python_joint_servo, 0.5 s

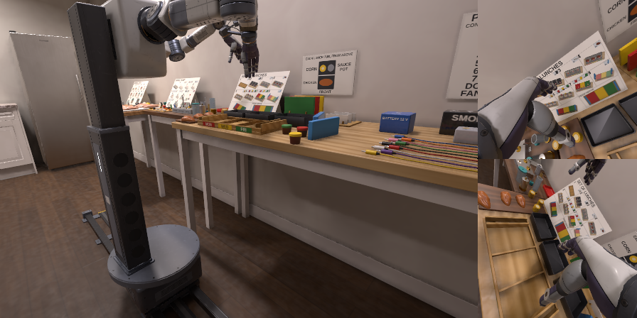R joints -33 89 35 131 91 -55 0, 416 -294 1102, 1 0 -100, 76 65 0, 96, tips 15 -12 123, 21 106 124, 4 106 125, -13 107 122, -28 104 102. L joints 85 9 -65 83 46 -98 62, 624 -31 1189, 0 0 -100, -100 0 0, 96, tips 15 12 123, 21 -106 124, 4 -106 125, -13 -107 122, -28 -104 102. Torso joints 784. Base. Camera -448 -1078 1069, 68 67 -30, 70 -72 -4
right.servo_j([-0.572, 1.559, 0.618, 2.279, 1.589, -0.961, -0.004])
right.gripper.move(0.096)
right.move_thumb(0.015, -0.012, 0.123)
right.move_index(0.021, 0.106, 0.124)
right.move_middle(0.004, 0.106, 0.125)
right.move_ring(-0.013, 0.107, 0.122)
right.move_little(-0.028, 0.104, 0.102)
left.servo_j([1.477, 0.151, -1.140, 1.453, 0.805, -1.707, 1.083])
left.gripper.move(0.096)
left.move_thumb(0.015, 0.012, 0.123)
left.move_index(0.021, -0.106, 0.124)
left.move_middle(0.004, -0.106, 0.125)
left.move_ring(-0.013, -0.107, 0.122)
left.move_little(-0.028, -0.104, 0.102)
torso.move(0.784)
base.move(0.000, 0.000, 0.000)

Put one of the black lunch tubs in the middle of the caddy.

right.servo_j([-0.573, 1.564, 0.617, 2.279, 1.589, -0.957, 0.001])
left.servo_j([1.477, 0.153, -1.140, 1.453, 0.806, -1.707, 1.082])
base.move(-0.007, -0.142, 0.065)
